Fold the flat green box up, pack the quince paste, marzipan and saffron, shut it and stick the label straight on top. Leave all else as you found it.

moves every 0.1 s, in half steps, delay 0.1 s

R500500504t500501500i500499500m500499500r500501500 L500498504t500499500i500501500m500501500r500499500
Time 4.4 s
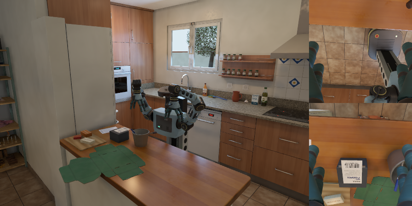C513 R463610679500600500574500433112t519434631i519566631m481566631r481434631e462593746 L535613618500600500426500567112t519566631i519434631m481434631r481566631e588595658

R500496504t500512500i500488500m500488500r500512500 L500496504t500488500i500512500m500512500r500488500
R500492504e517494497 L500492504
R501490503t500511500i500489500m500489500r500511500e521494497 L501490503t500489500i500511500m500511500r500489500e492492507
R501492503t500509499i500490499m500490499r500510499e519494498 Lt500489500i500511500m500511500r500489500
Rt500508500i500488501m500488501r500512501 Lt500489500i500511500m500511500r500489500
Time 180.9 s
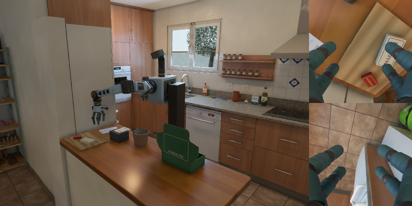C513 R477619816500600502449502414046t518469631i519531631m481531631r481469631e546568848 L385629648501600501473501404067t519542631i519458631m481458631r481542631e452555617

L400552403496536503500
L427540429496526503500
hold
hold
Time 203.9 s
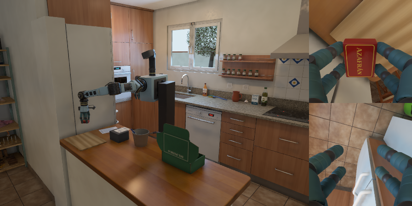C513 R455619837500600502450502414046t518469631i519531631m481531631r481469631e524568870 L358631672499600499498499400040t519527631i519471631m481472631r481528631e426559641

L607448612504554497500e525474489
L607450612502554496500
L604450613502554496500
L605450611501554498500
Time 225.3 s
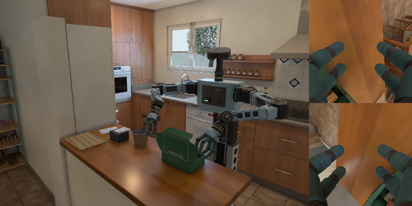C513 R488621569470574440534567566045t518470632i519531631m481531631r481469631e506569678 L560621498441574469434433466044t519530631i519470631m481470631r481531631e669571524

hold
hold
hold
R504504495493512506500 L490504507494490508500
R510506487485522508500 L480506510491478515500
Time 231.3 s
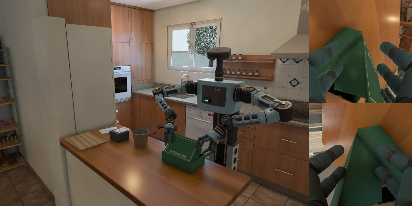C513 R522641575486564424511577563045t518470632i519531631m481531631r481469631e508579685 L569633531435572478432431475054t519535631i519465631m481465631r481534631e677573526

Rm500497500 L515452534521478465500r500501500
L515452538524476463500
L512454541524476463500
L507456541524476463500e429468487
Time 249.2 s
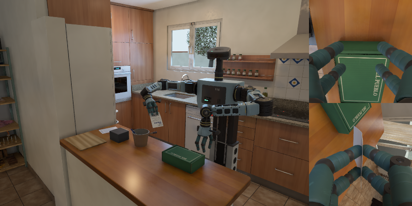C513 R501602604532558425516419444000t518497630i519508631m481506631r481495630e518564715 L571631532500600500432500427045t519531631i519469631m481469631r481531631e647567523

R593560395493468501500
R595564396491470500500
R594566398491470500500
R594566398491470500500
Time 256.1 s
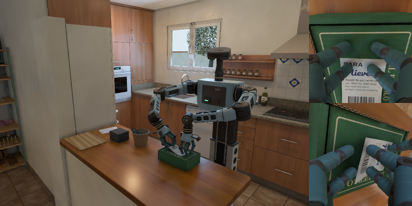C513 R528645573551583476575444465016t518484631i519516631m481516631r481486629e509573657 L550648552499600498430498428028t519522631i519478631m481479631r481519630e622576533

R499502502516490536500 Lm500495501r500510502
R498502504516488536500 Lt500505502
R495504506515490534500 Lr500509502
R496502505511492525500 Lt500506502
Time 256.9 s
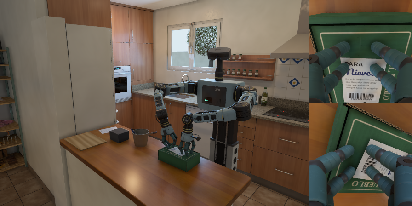C513 R527646575527596490590471468016t518484631i519516631m481516631r481484631e511566651 L550648553499600499430498428029t519523631i519477631m481475631r481523631e622576533

Lm500500501r500508502
Lm500501500
hold
R499502497
Lm500501500
R500502496
Lr500507503
Lm500502500
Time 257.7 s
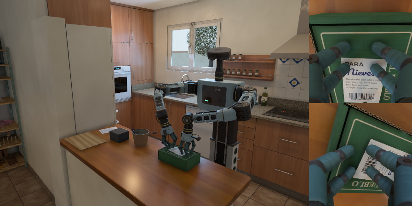C513 R527646574527596490590471467016t518484631i519516631m481516631r481484631e511566651 L550648553499600499430498428029t519523631i519477631m481476631r481524631e622576533

hold
hold
R491478509
R484456521 L504512497
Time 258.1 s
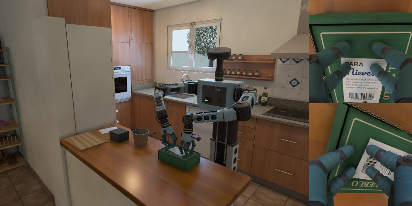C513 R527646574527596490590471467016t518484631i519516631m481516631r481484631e511566651 L550648552498600499431498428029t519523631i519477631m481477631r481523631e623576533

R479432545e483460556 L501496498
R481424569e481454575 L496478503
R486418586e482450591 L478472518502498496500m500499500
R492418598 L460474539501496498500t500499500r500503501
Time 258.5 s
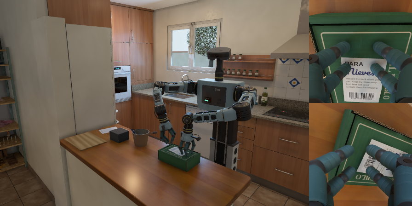C513 R524638579527596489590471467016t518484631i519516631m481516631r481484631e509561658 L550648552499600500431499428033t519527632i519477631m481477631r481526632e622576533

R496416604 L448480555t500496499r500496498
R497418607 L439490564500496500500r500494498
R495418606 L436496565500496500500t500497499
R496424598 L439504560499496502500r500497499
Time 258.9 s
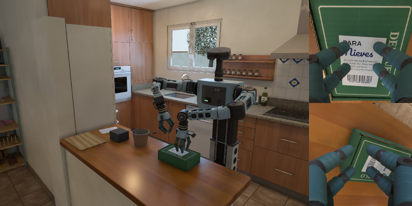C513 R522625594527596489590471467016t518484631i519516631m481516631r481484631e507555675 L543644559500600500432500427031t519524632i519477631m481477631r481526632e615575538

R497444572 L454520542499496502500
L473534525
L490532511
L501520503
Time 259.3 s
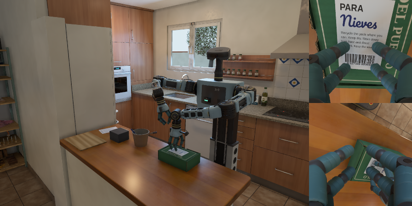C513 R521615607527596489590471467016t518484631i519516631m481516631r481484631e508553689 L534647567500600500433500425030t519523631i519477631m481477631r481524631e606578547

L506496496
L512484493
L525482481
L535488472
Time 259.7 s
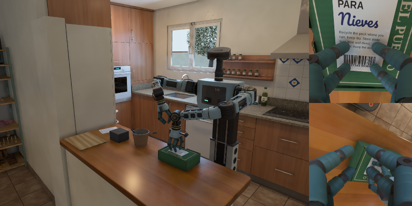C513 R521615607527596490590471467016t518484631i519516631m481516631r481484631e508553689 L534648566500600499434499425029t518523631i519477631m481477631r481523631e607578546

L535506472
L527520480e516504485
L516522490
hold
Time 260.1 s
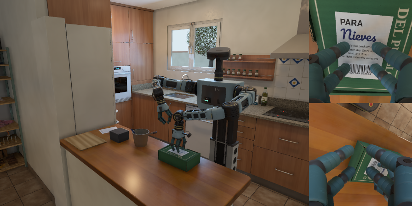C513 R521615607528596490590471467016t518484631i519516631m481516631r481484631e508553689 L538648563500600500434499425029t518523631i519477631m481477631r481523631e611578542

hold
hold
hold
hold
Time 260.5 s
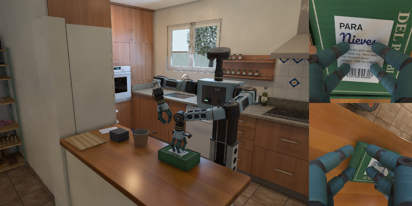C513 R521615608528596490590471467016t518484631i519516631m481516631r481484631e508553689 L538648562499600499434499425029t518523631i519477631m481477631r481523631e611577542

hold
R503498499
R504496500 Lt500501501
hold
Lr500501501
hold
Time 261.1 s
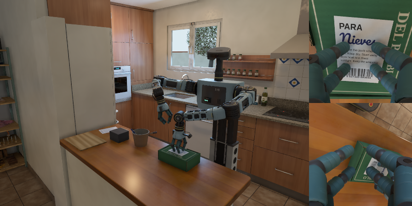C513 R521615608527596490590471467016t518484631i519516631m481516631r481484631e508553689 L538648562499600499433499425029t518522631i519477631m481477631r481523631e611577542

Lt500502501
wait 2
Rt500489500i500512500m500512500r500488500 L507478499t501515501i500488501m500488500r500514501
Rt500478500i500522500m500522500r500478500 L512446497t501521500i500485500m500485500r500520500
Ri500521500r500479500 L531414490t501521499i500486500r500521499
L558400485t500506499r500508499
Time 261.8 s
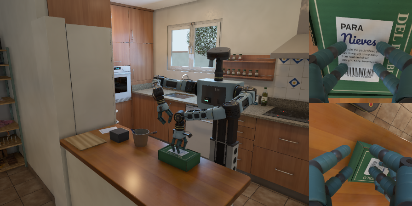C513 R521615608528596490590471467033t518475632i519524631m481524631r481476631e508554689 L539646562500600499433499425047t519534632i519470632m481469632r481532632e612576541

L592410479t499498500r500500499e574458440
L614426474e591460437
L628440467r500497500
R503500499 L632448467
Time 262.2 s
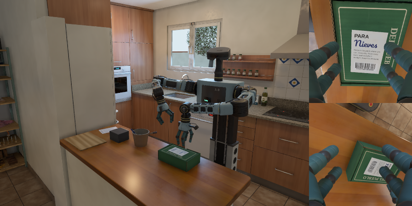C513 R521615608528596490590471468059t518462631i519538631m481538631r481462631e508553689 L552631559499600499434499425060t518539631i519462631m481462631r481539631e626568530

L633452465t500499500
L635452466
L635452466
L629454470
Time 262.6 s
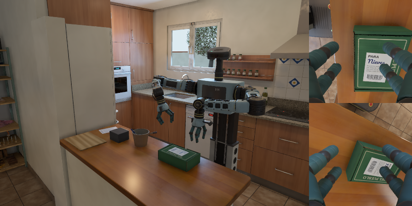C513 R521615607528596490590471467060t518462631i519538631m481538631r481462631e508553689 L572623553499600499434499425060t518538631i519462631m481462631r481538631e646565523

L596466479
hold
hold
hold
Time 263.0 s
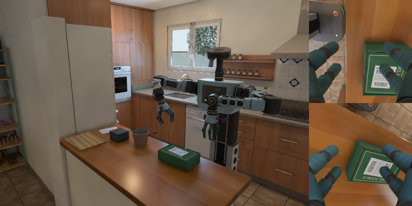C513 R522615607527596490590471467060t518462631i519538631m481538631r481462631e508553689 L586618550499600500434499425059t518538631i519462631m481462631r481538631e657564522

hold
hold
hold
hold
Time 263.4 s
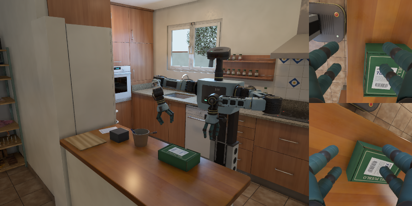C513 R521615607528596490590471467060t518462631i519538631m481538631r481462631e508553689 L586618550500600500434500425059t518538631i519462631m481462631r481538631e658564522

R504498502
R503498504 L504498502
hold
hold
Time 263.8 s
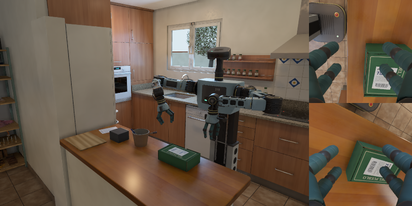C513 R521615607527596490590471467060t518462631i519538631m481538631r481462631e508553689 L586618550500600500434500425059t518538631i519462631m481462631r481538631e658564522

hold
hold
L502500501
hold
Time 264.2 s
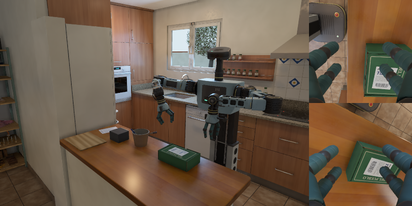C513 R521615608527596490590471467060t518462631i519538631m481538631r481462631e508553689 L587618550500600500434500425059t518538631i519462631m481462631r481538631e658564522

hold
hold
hold
hold
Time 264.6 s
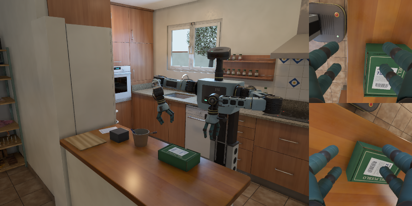C513 R521615608528596490590471467060t518462631i519538631m481538631r481462631e508553689 L586618550500600500434500425059t518538631i519462631m481462631r481538631e658564522

done
